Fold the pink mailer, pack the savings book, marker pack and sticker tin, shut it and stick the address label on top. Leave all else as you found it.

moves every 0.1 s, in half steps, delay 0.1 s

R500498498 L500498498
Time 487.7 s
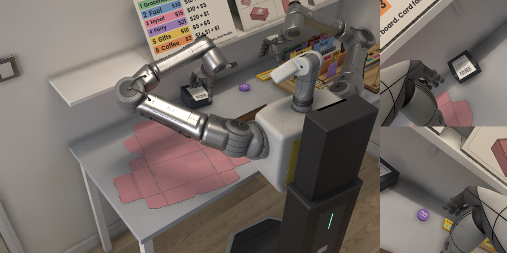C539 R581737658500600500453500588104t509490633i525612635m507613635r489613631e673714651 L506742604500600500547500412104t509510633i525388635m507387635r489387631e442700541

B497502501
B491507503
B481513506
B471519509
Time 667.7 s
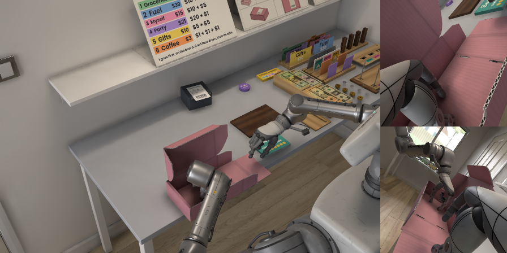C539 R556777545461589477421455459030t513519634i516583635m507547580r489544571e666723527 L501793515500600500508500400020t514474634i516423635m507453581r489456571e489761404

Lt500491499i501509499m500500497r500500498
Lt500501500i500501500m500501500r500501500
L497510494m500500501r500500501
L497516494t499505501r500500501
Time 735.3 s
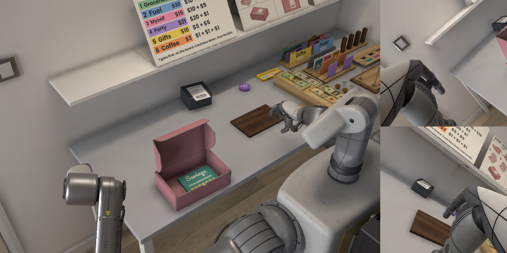C539 R580758578475590536459456580043t512510634i517592635m507547580r489543572e685739508 L419724453492597521535523409034t513484634i516415635m507453580r489457571e449737355

R550482593513500509500
R548482593513498509500
R536488572509500507500
R519494534
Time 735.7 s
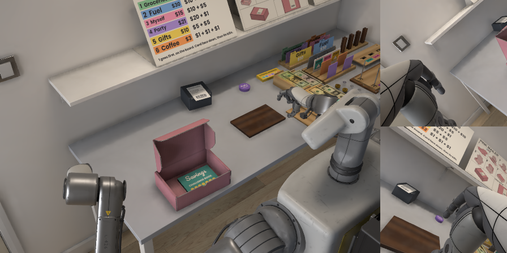C539 R590754598469585543461447576043t512510634i517592635m507547580r489544572e688736508 L419723453492597521535523409034t513484634i516415635m507453580r489457571e449737355

hold
hold
hold
hold
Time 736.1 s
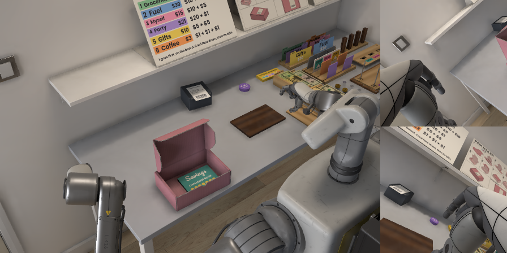C539 R591754600468584544462446575043t512510634i517592635m507547580r489544572e688736508 L419723453492597521535523409034t513484634i516415635m507453580r489457571e449737355

hold
R498500498
hold
hold
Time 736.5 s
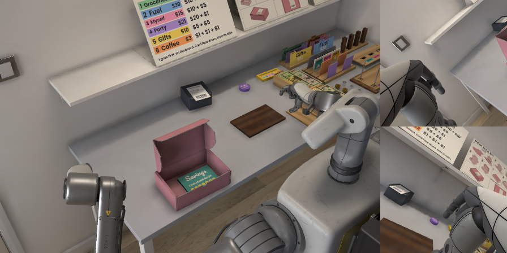C539 R591754600468584544462446575043t512510634i517592635m507547580r489544572e687737508 L419724453492597521535523409034t513484634i516415635m507453580r489457571e449737355

hold
B500496500
B500485500
B500470500
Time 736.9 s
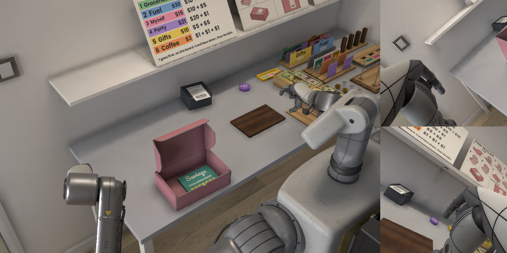C539 R593753602469584544462446575043t512510634i517592635m507547580r489544572e689737509 L421724455492597522535523409034t513484634i516415635m507453580r489457571e451737356

B500457500
B500447499
B500441499
B500439500
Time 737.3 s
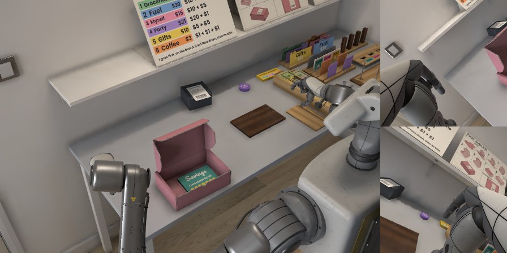C539 R610754614469584544463446576043t512510634i517592635m507547580r489544572e707737521 L438723468492597521535523409034t513484634i516415635m507453580r489457571e467736369

B500441500
B500447500
B500457499
B500470500
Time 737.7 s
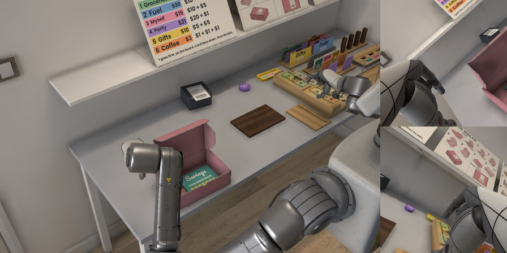C539 R629754628468584544463446576043t512510634i517592635m507547580r489544572e725737534 L457723481491597521535523409034t513484634i516415635m507453580r489457571e485737382

B500486500
B504495500
B512497500
B523493500
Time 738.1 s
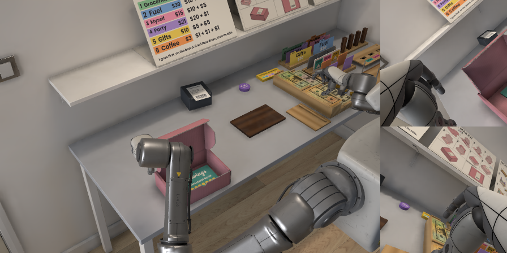C539 R629753631469584545462446575043t512510634i517592635m507547580r489544572e727737539 L457723484492597522535523409034t513484634i516415635m507453580r489457571e488737386

B534489500
B544486500
B551484500
B555482500
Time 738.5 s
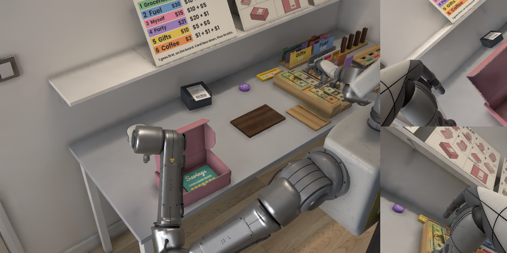C539 R625754649469584544462446576043t512510634i517592635m507547580r489544572e721737556 L453724502492597521535523409034t513484634i516415635m507453580r489457571e482737403

B558481500
B560481500
B559482500
B556483500
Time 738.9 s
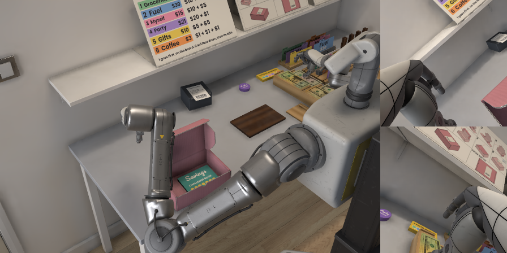C539 R616754673469584544462446576043t512510634i517592635m507547580r489544572e713737580 L444724527492597521535523409034t513484634i516415635m507453580r489457571e474737428

B550484500
B542486500
B533489500
B523493500
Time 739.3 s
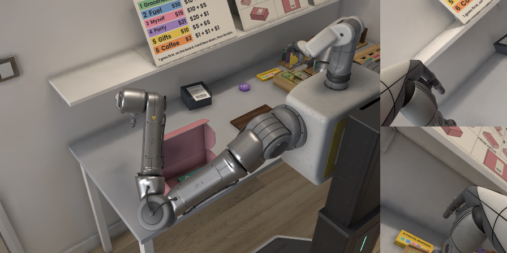C539 R610754693469584544462446576043t512510634i517592635m507547580r489544572e707737598 L438724546492597521535523409034t513484634i516415635m507453580r489457571e468737446

B513496500
hold
hold
hold
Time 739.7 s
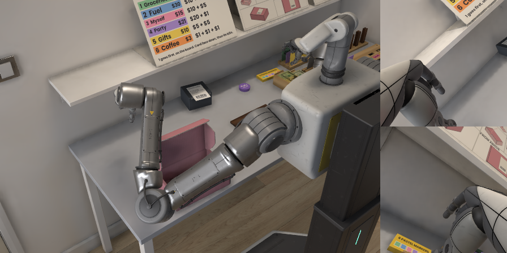C539 R610754694469584544462446575043t512510634i517592635m507547580r489544572e706737602 L438723548492597521535523409034t513484634i516415635m507453580r489457571e467737449

hold
hold
hold
hold
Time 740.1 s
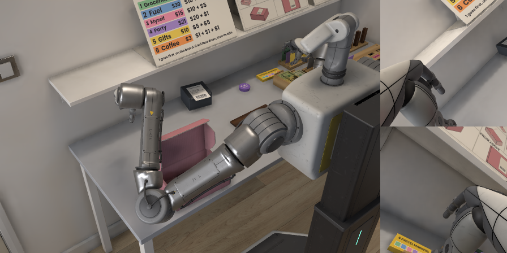C539 R609754695469584544462446576043t512510634i517592635m507547580r489544572e706737602 L437724548492597521535523409034t513484634i516415635m507453580r489457571e467737449

R498500502
R484520525498500498500
R465542551494500495500
R456552566492500495500
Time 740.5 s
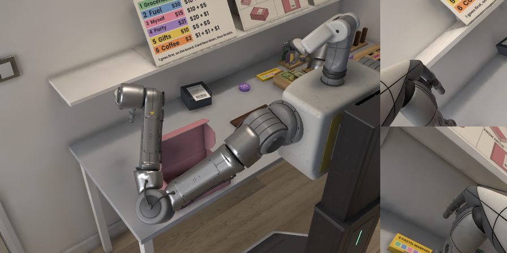C539 R605760702470586542461449577043t512510634i517592635m507547580r489544572e701738606 L437723548492597521535523409034t513484634i516415635m507453580r489457571e467737449

R458548562492500495500
R475528536
hold
hold
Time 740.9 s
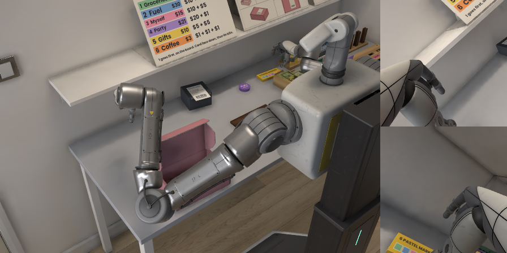C539 R600766709472588539460452578043t512510634i517592635m507547580r489544572e692740612 L437724548492597521535523409034t513484634i516415635m507453580r489457571e467737449

hold
R486524521489500493500
R472550542477500484500
R470554547472500479500
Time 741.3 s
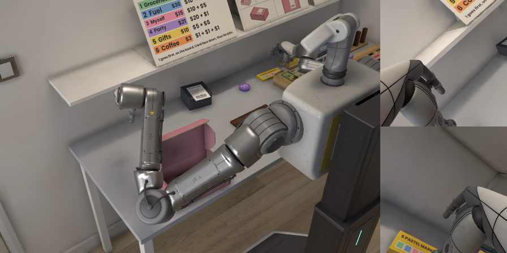C539 R597773714478593530457463583043t512510634i517592635m507547580r489543572e687737618 L437724548492597521535523409034t513484634i516415635m507453580r489457571e467737449

R477550536472500479500
R486544525474500480500
R491542515474500480500
R493544509474500480500
